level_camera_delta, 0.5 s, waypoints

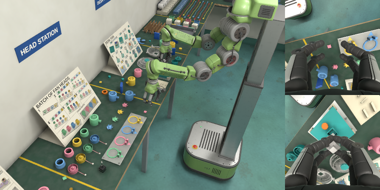R 200 1081 1716, 0 100 0, -90 0 -43, 0, tips 19 -2 146, 18 8 146, -18 9 145, -18 -7 145. L 85 1053 1208, 0 100 0, -61 0 -79, 38, tips 18 27 146, 18 -27 147, -18 -27 146, -18 27 146. Base. Camera 1197, 2 64 77, 100 -3 0

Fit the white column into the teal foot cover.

R505518493500502500500t499517490i501473484m501475486r501524486 L500500500500500500501t500500500i500500499m500499500r500500500 B500500500
